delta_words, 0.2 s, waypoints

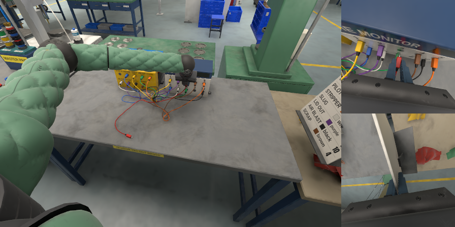R 683 286 427, -20 98 4, 96 20 -20, 4. L 90 550 798, 10 86 50, 98 0 -20, 12. Base. Head 19 45. Camera 666, 0 71 71, 100 1 0

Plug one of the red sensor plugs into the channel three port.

R up 3 tipaway 0 close 4 L left 1 tipaway 0 close 12 B500500500
